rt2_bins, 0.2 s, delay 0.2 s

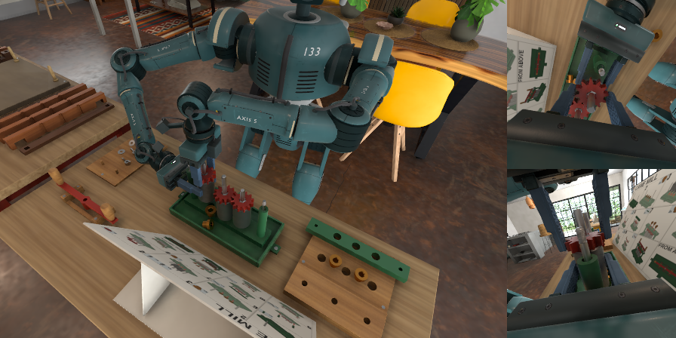R 440 -99 911, 16 99 -1, 99 -16 1, 47. L 440 -96 961, 1 0 -100, -100 0 -1, 56. Base. Camera 846 181 1475, -66 -24 -72, -38 92 5

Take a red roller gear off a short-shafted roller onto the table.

0 128 128 128 128 128 128 168 127 128 132 128 128 128 148 128 128 128
